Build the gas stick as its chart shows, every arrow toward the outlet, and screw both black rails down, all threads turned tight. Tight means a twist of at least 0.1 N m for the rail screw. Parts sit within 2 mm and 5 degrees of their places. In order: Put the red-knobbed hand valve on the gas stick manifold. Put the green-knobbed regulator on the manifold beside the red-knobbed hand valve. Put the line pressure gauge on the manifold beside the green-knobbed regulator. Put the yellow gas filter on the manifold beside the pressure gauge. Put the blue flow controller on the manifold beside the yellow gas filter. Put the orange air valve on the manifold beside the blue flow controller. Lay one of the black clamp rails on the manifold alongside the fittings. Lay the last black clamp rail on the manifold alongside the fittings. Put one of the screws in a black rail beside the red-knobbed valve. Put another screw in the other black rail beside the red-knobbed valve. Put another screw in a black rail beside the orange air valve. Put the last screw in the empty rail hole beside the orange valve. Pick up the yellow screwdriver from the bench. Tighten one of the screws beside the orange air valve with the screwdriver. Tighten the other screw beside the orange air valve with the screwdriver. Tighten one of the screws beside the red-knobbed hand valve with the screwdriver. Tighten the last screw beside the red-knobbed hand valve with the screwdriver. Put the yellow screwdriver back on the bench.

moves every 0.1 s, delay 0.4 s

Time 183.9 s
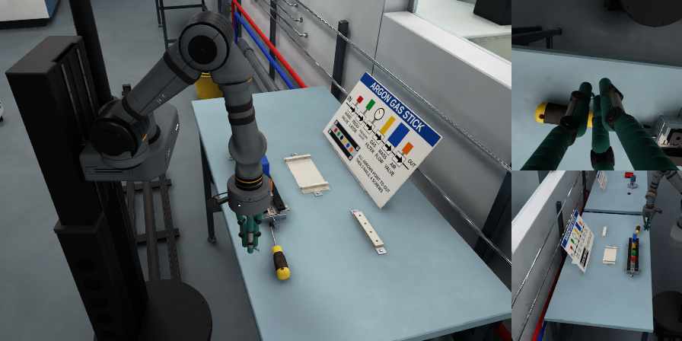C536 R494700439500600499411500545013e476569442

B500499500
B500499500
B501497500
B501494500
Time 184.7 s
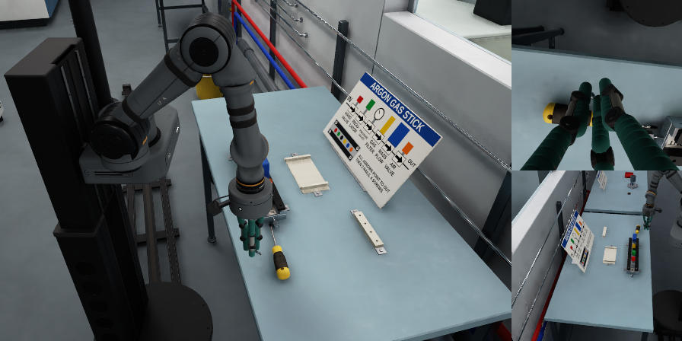C536 R495700436500600499411500545013e477569439

B502492500
B501494500
B501497500
hold
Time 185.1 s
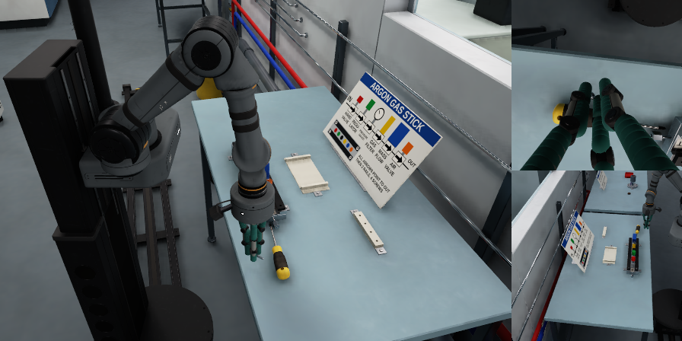C536 R496700433500600499411500545013e478569435

hold
hold
hold
hold
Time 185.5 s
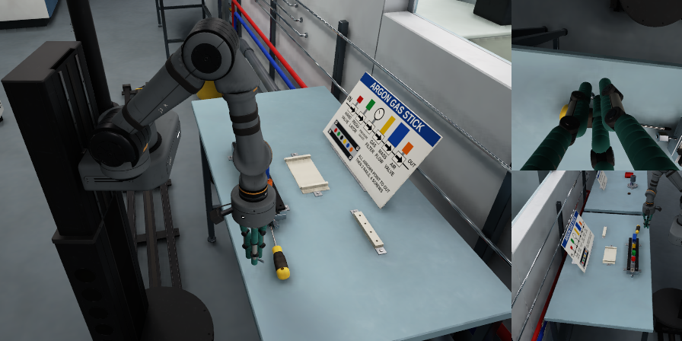C536 R496700430500600500411500545013e479569433

R501490503502502501500
R503481508506504502500
R507484518515509505500
R511491529524515509500
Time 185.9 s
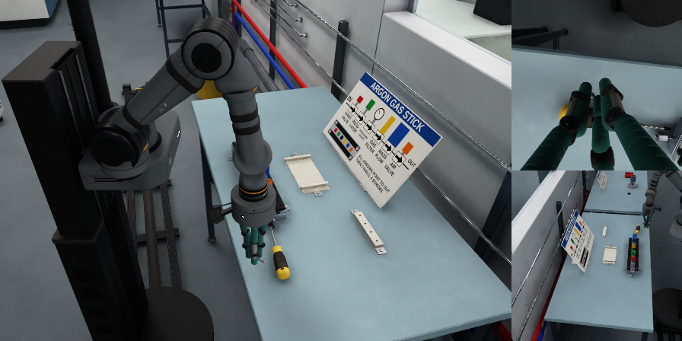C536 R496700430500600499411500545013e479569433

R516495535529517511500
R518497536530517513500
R517497535529517515500
R516497535528516517500
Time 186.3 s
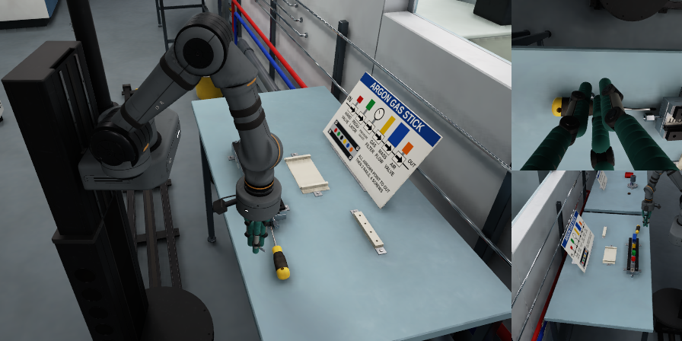C536 R498694436495599515416487553013e476567431

R516497535528515520500
R516497534527514521500
R516497533526512522500
R514497533526509523500
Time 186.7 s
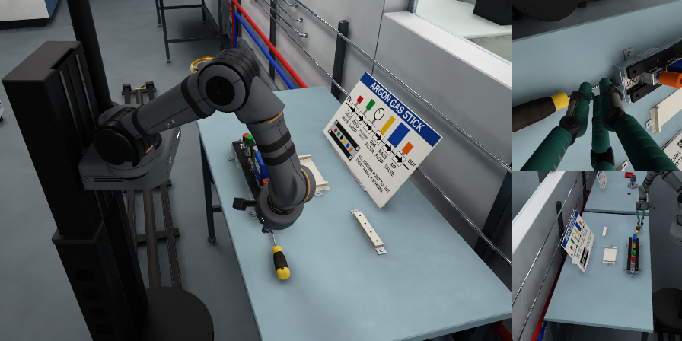C536 R505692452484581557439447559013e487579421

R512499531523507521500
R510502527518505518500
R505506521512503512500
R500509515506502505500
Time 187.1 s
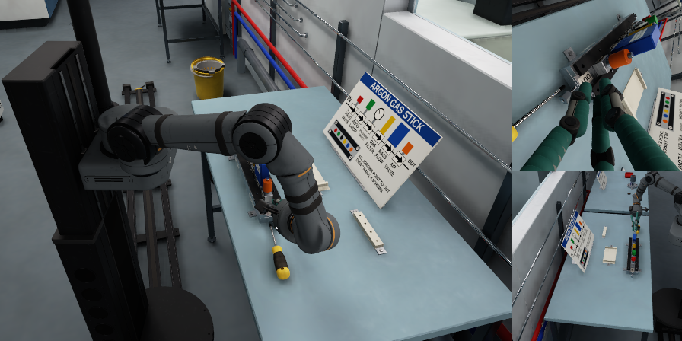C536 R513691467477545586472412538013e501602414

R499507507
R499503501
hold
hold
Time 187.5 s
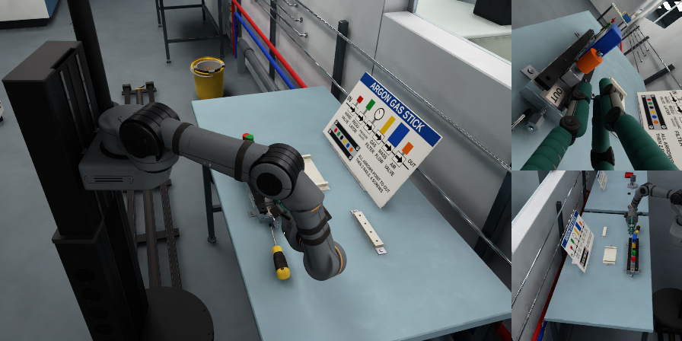C536 R516692477475517595495401517013e509625417

R499503502499499501500
R498505504499499502500
R499505504
R500503501
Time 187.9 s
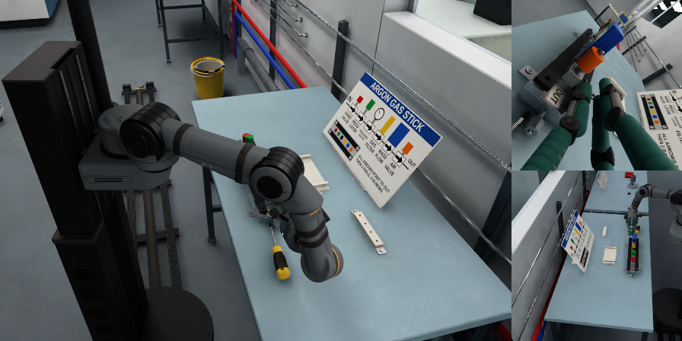C536 R516693478476517596495401516013e509628418

R500502500
hold
R500501500
hold
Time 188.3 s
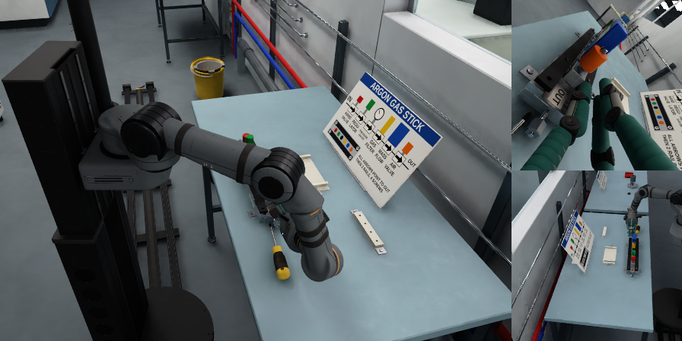C536 R516695480475517595497401517013e509629419

hold
hold
hold
hold
R500501500
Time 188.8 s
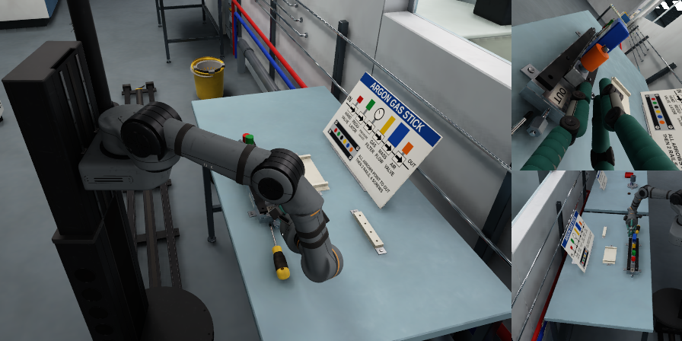C536 R516695480475517595497401517013e509629419

R500502500
hold
R500501500
R500502500
R500504500
R500505500
R500505500
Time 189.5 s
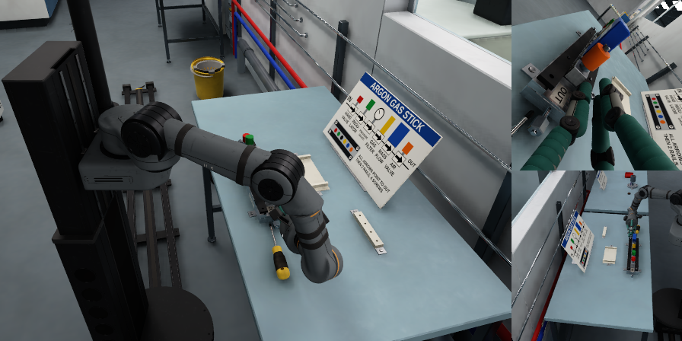C536 R516696480475517595497401517013e509630419

R500504500
hold
hold
hold
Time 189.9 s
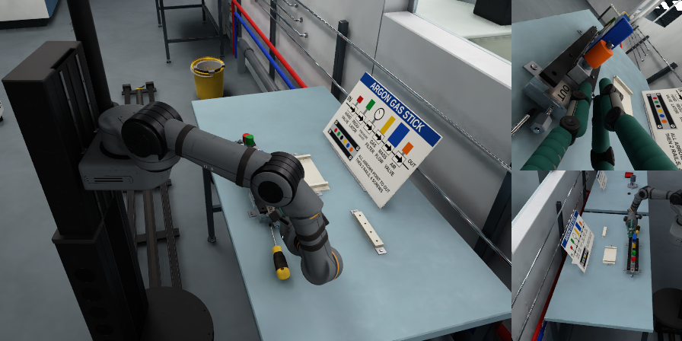C536 R516698480475517595497401517013e509631419

R500500500500500500509
hold
hold
hold
hold
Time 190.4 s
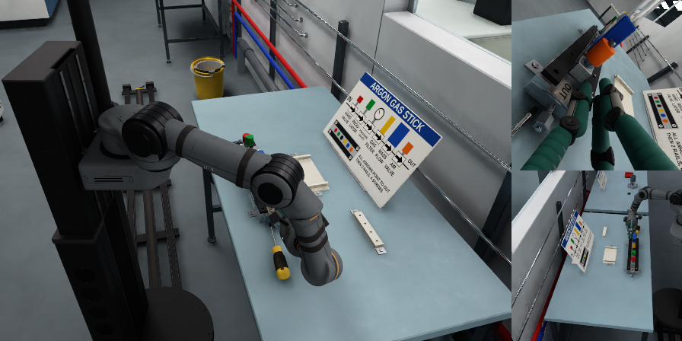C536 R516698480475517595497401517013e509632419

hold
R502491493
R507481489500501501540
R521470493499502505540
R533464501496504511540
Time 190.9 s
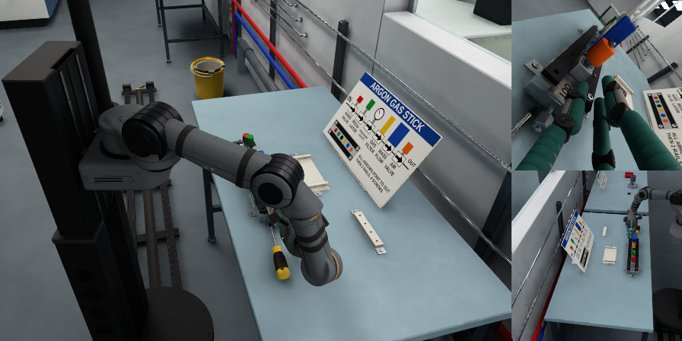C536 R516698480475517595497401517022e509633419

R540467508492508521540
R542471510490512531540
R542474510490515536540
R540476510491517537540
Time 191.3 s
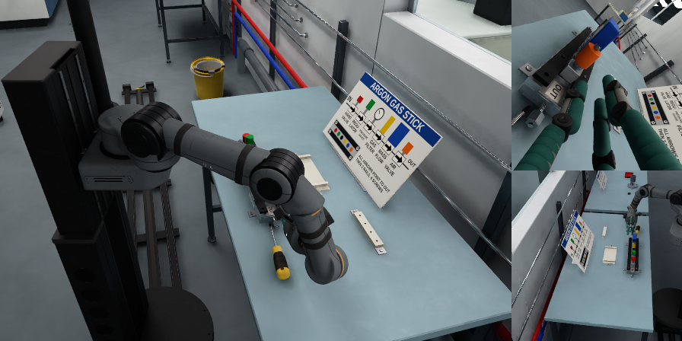C536 R520691476477517596500402517028e510627418

R540478510492518537540
R540478510493518537540
R540477510495519537540
R540477510496520537539
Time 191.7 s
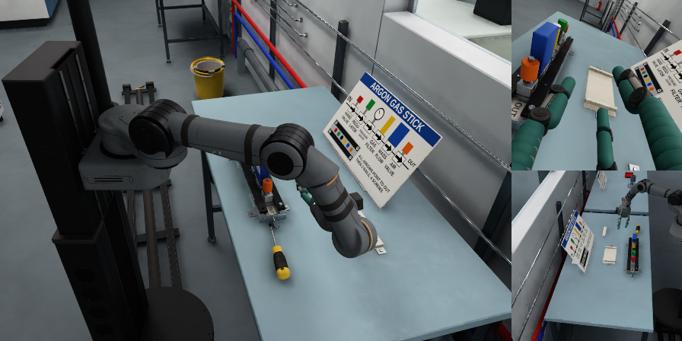C536 R538677480484522596544414527062e514616423

R539478510497520537500
R540477510499520536500
R540477510501520536500
R539478509502520535500
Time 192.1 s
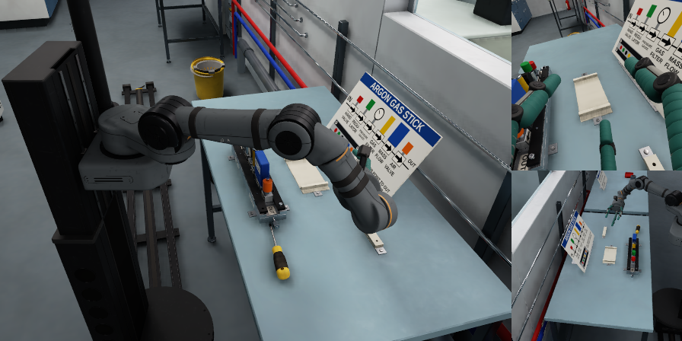C536 R556668484496527596588456516098e518608428

R535481508503518531500
R529483507503516526500
R522488505503512519500
R515492503502508512500
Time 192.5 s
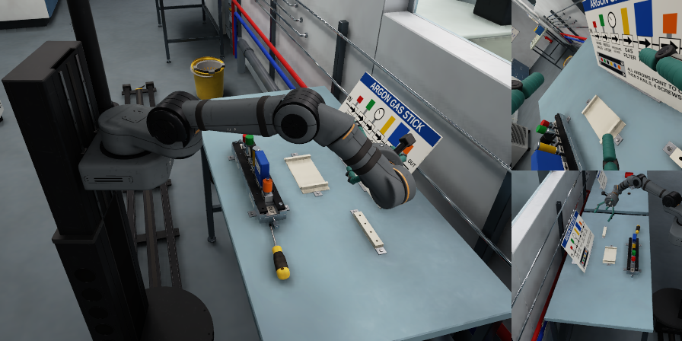C536 R574657488508530595599511488128e521603435

R508497501501505505500
hold
hold
R500500500500500500500
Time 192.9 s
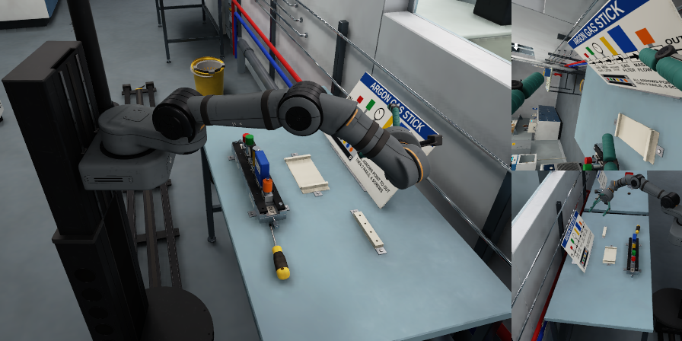C536 R587650491517531594581549469128e523603440

hold
hold
R500501500
R500504500e499505497
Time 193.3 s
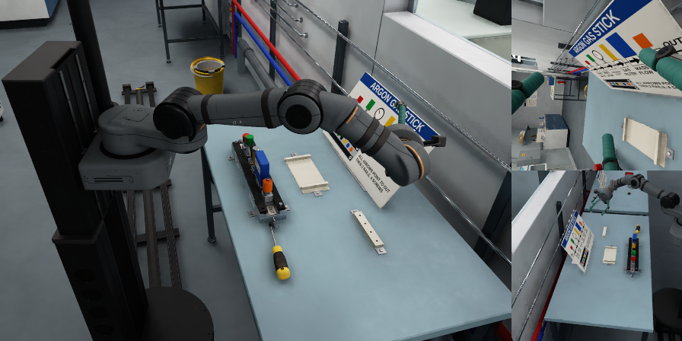C536 R589649491520531593578553466128e523602441

R500509500e499510497
R500514499e500515499
R500519500e500519500
R500524501e501524500
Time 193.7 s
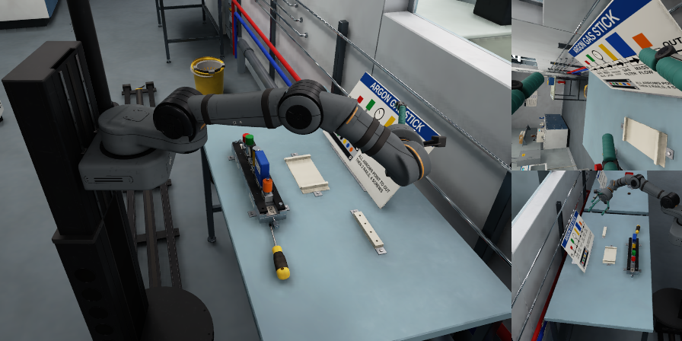C536 R589650492520531593578553466128e523602441

R500528500e501527500
R500528499e501526499
R500523500e500523499
R500520500e500521500
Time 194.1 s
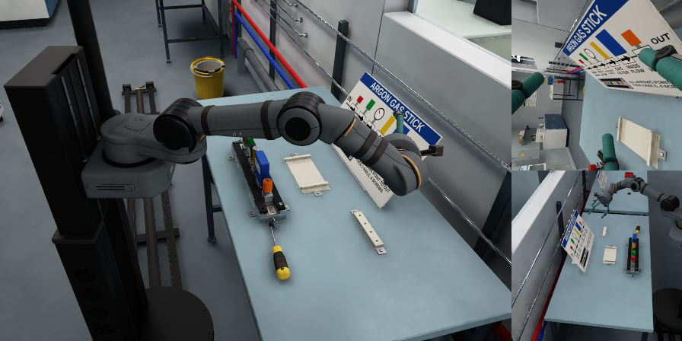C536 R589657492520531593578553466128e522609440

R500522500e501522501
R500521500e500521500
R500521500e500521500
R500522499e500522500
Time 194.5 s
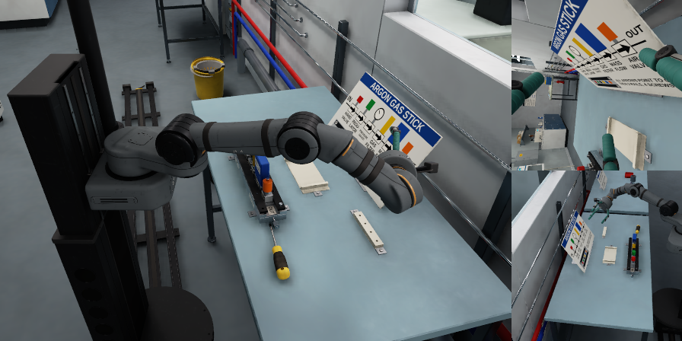C536 R589668491520531593578553466128e523620440

R500522501e500523500
R500521500e500522500
R500521500e500522500
R500522500e500522500
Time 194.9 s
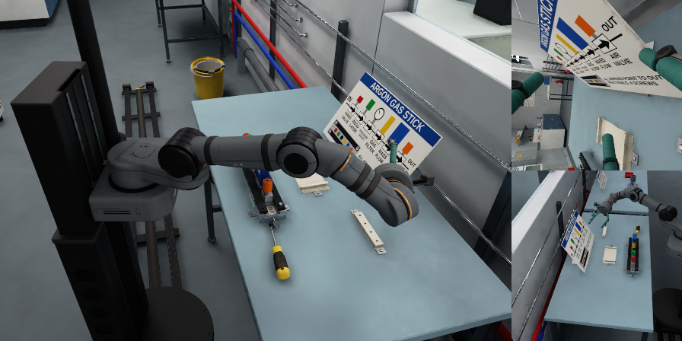C536 R589678491520531593578553466128e523629440

R500519500e500521500
R500514500e499517500
R500508500
hold
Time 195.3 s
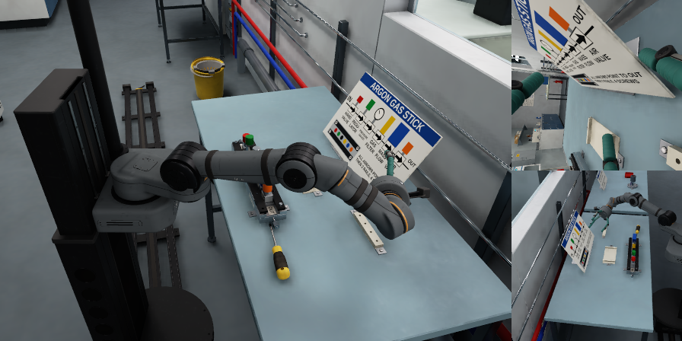C536 R589688492520531593578553466128e523639440

hold
hold
hold
hold
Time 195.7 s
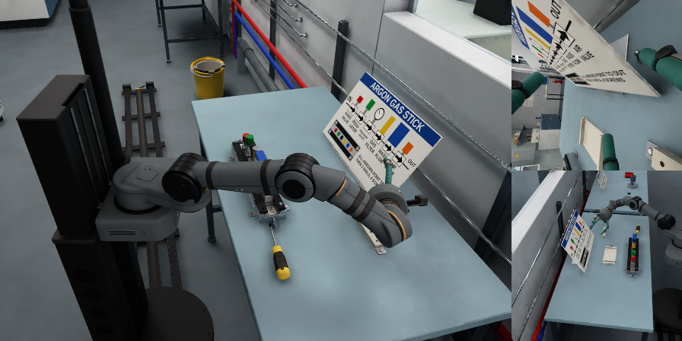C536 R589693491520531593577553466128e522646440

R499504510500498500500
R499507520500496500500
R499509527500495500500
R499510527500495500500
R499509524500496500500
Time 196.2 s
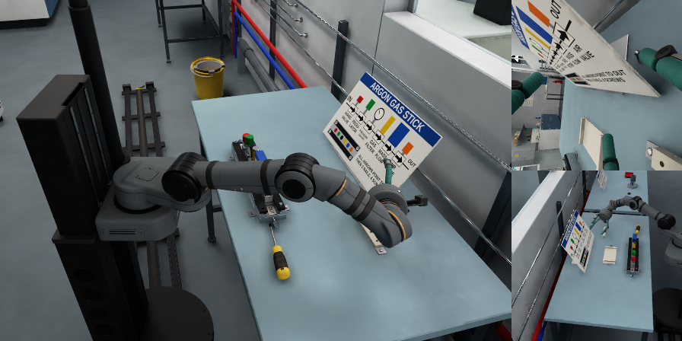C536 R589693491520531593578553466128e522646440

R500508520500497500500
R501506517500498500500
R501506515500498500500
R501505514
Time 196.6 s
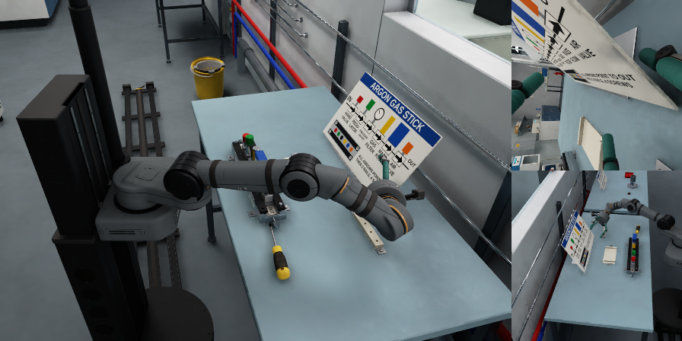C536 R588697502513531594580553471128e526651446

R501505513500499500500
R501503507
hold
R500500499
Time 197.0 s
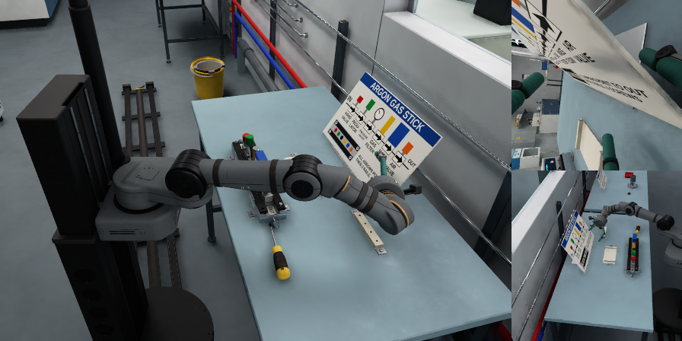C536 R588700510509531595581553475128e528655451

hold
hold
hold
R500501500
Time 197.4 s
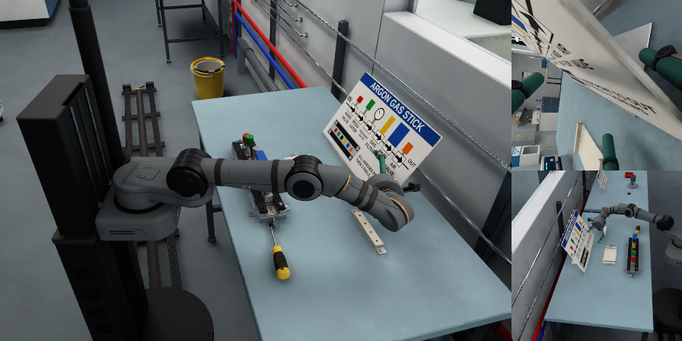C536 R589701513508531595581553475128e528657453

hold
R500501500
R500502500
hold
R500502500
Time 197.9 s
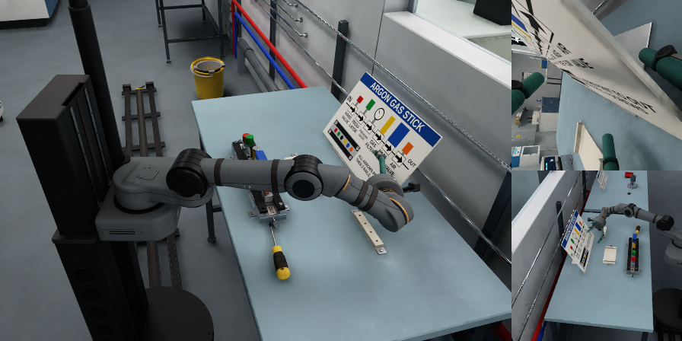C536 R589701513508531595581553475128e528657453

hold
R500501500
R500501500
R500502500
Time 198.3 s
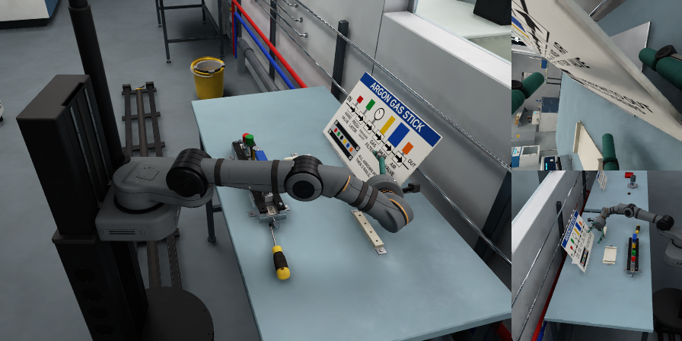C536 R589702513508531595581553475128e528657453

hold
R500500500
hold
hold
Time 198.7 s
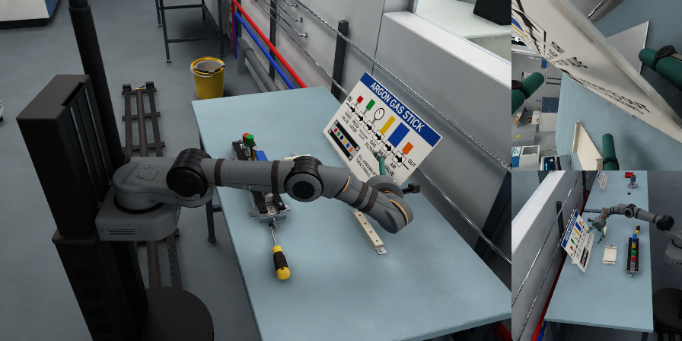C536 R589702513508531595581553475128e528657453

hold
hold
hold
hold
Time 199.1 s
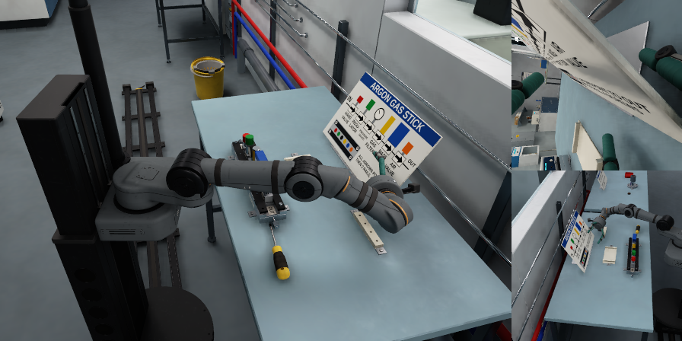C536 R589702513508531595581553475128e528657453

hold
R499501500
R501501500500501500500
R503500499500502500500
R503500498501503500500
R503500497500504500500
R504500497500504500500
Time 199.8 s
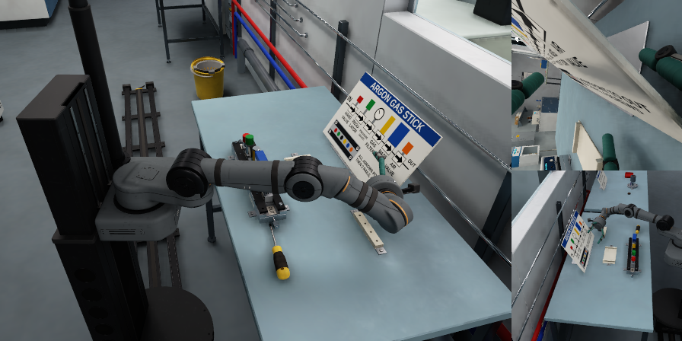C536 R588702513508531595581553475127e528657453

R504500498500503500500
R504500498500503501500
R503500497500503501500
R503501497500503500500
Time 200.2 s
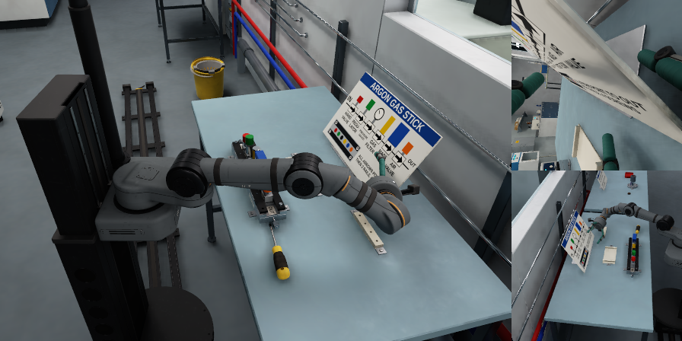C536 R590702512512531594580553472127e528654453

R503501497500504500500
R503500497500504501500
R503500497500503501500
R503501497500503500500
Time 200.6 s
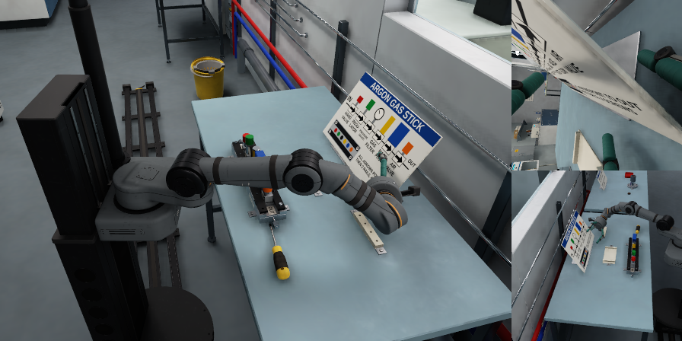C536 R591702511517531594579553469127e527652452

R503501498500503500500
R502500498500503500500
R502500497500503500500
R502501497500503501500
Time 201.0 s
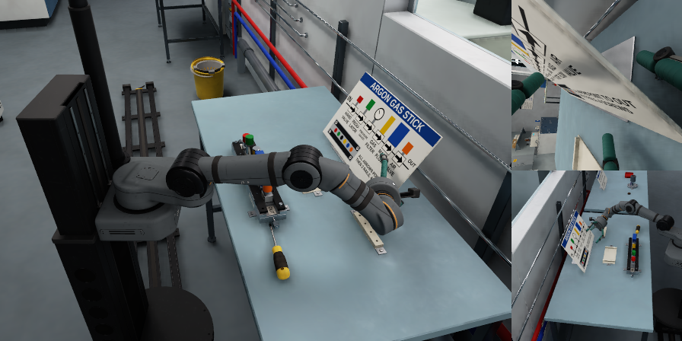C536 R592702510522531593577553465127e527649452

R502501497500503501500
R502501498
hold
hold
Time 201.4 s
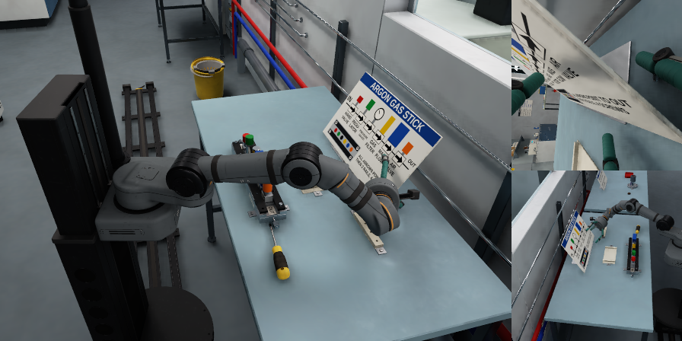C536 R593702509526531592576553461127e526646452

R500500500500501500500
hold
hold
R500501500
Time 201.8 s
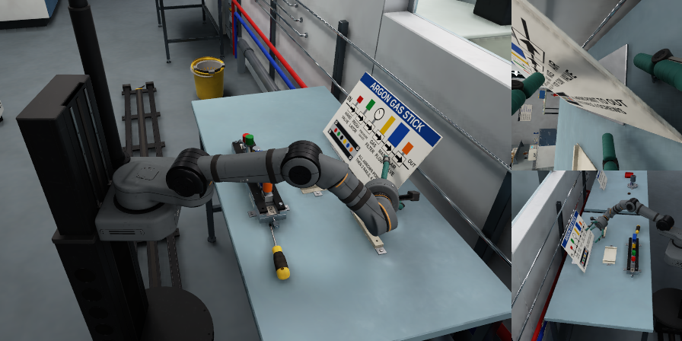C536 R594702508528531591574553459126e526645451

hold
hold
R500497500
R499494501500499501500
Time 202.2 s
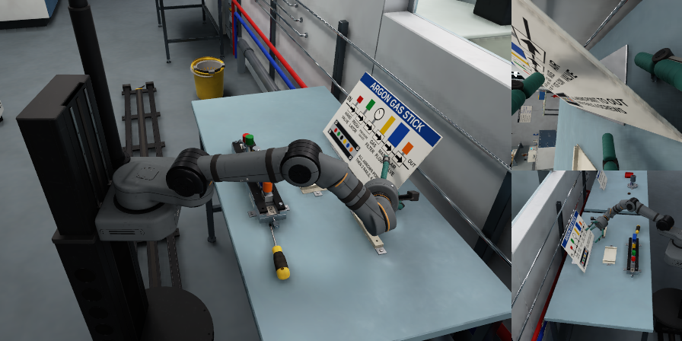C536 R594702508529531591574553458127e526645451

R498495503499497501500
R497499506499495501500
R496501508499494501500
R496501508499494501500
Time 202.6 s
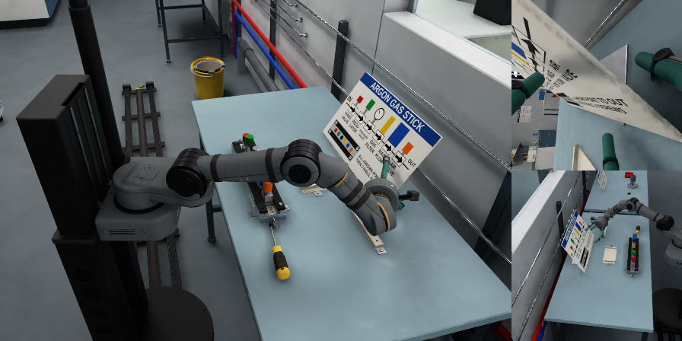C536 R594702508529531591574553458127e526644451

R497502505
R499504502
R500505500500500500500
R501504499
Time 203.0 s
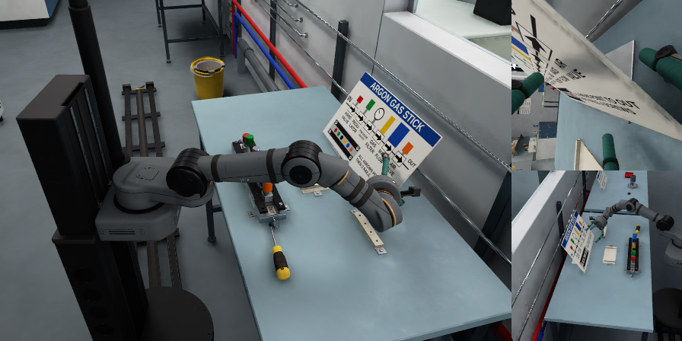C536 R593701510523532592576553463128e526646452

R502501497500502500500
R503499495500504500500
R503499493500505500500
R503499493500505500500
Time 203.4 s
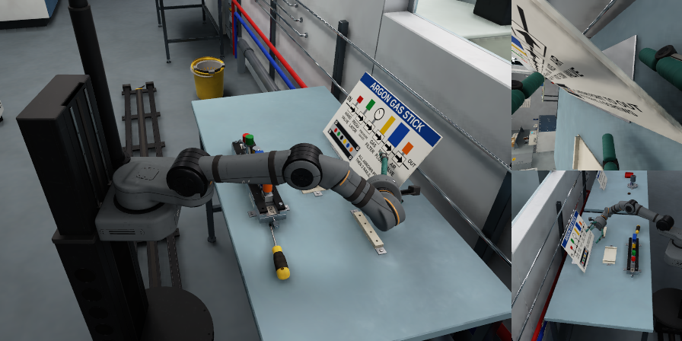C536 R592702511520533592577553465128e527649453

R502499494500505500500
R501499494500505500500
R501499494500505500500
R501499494500505501500
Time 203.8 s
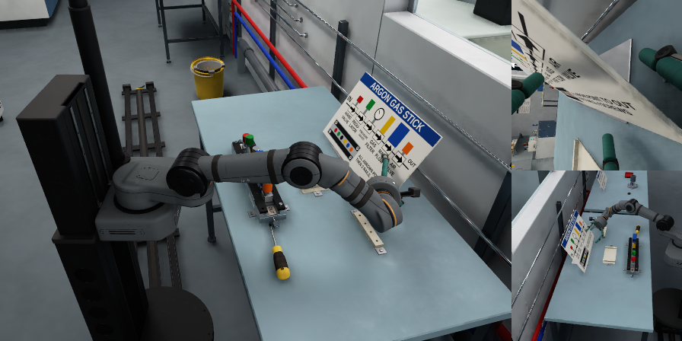C536 R593702510524533591575553461128e526646452

R501499494500505501500
R500499495500504500500
R500499497500503500500
hold
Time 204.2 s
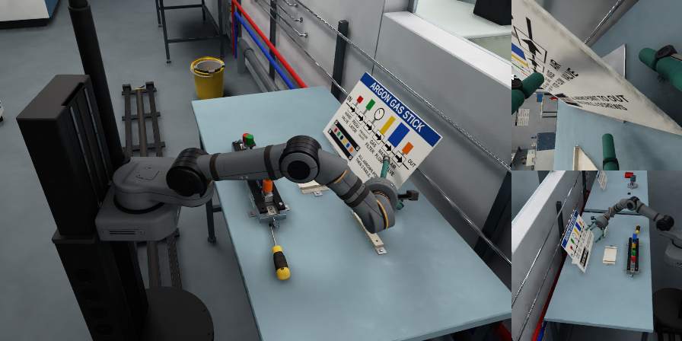C536 R594702507531533589572553455128e525641451

hold
hold
hold
hold
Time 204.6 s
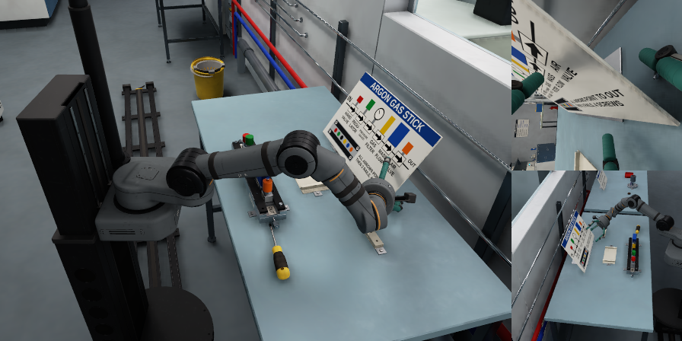C536 R594701505537533587569553451128e523638451

hold
hold
R500497499
R500495500500499500500
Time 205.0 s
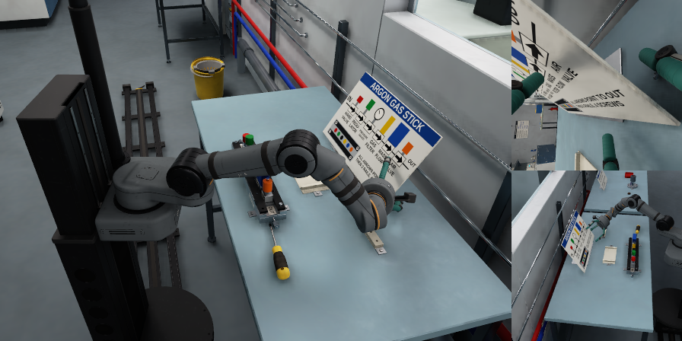C536 R594701505537533587569553451128e523638451

R499498503499497500500
R498502506498496501500
R498503507498495501500
R497503506498495501500
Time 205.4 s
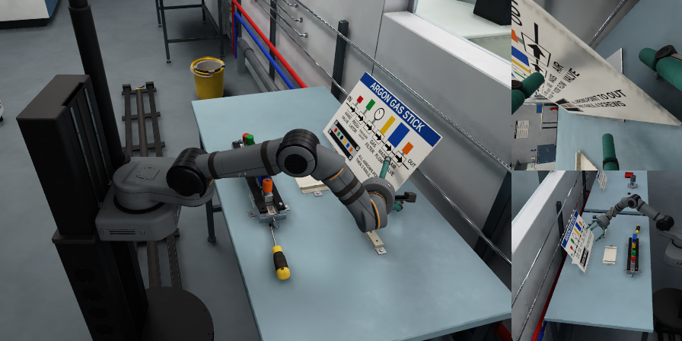C536 R594700505536533587569553451128e523637451

R498504503
R500504501499499500500
R500504500
R500504500500500500500
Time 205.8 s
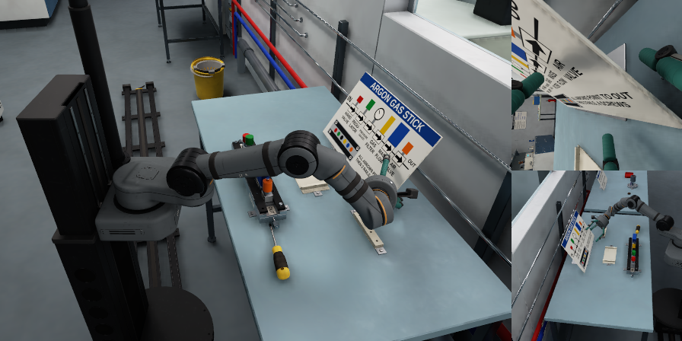C536 R593701507530536588571553454128e524639452

R501502498501503500500
R502500496500506500500
R501500495500508500500
R501499495500508500500
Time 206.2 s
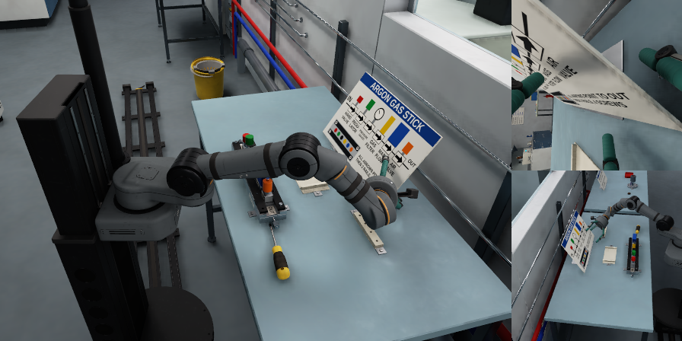C536 R593703508529537588572553455128e525640452

R501499495500507501500
R501499496500507501500
R500499496500507500500
R500499495500507500500
